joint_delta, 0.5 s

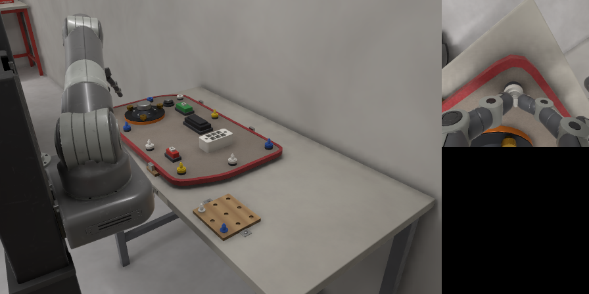R joints -74 64 11 45 -46 84 5, 261 731 925, 19 0 -98, 54 84 10, 4, tips 0 -15 174, 30 95 176, 0 12 177, -30 95 176. Torso joints 762. Base. Camera -52 -757 1516, 43 76 -48, 86 -50 -2

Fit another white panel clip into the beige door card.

R500496499496499514490496t500520490i500500500m500467482r500500500
